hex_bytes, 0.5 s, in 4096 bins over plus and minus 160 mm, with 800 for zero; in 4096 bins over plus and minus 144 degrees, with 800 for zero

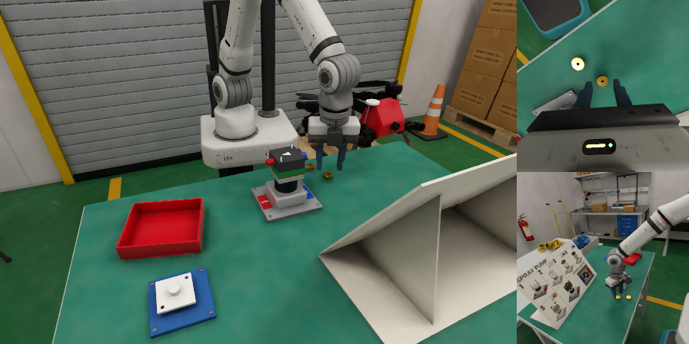R 166 403 632, 2 100 2, 99 -2 -10, 38. Camera 445, -1 55 83, 100 3 0

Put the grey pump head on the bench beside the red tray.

8138073E27B08748EBA6A
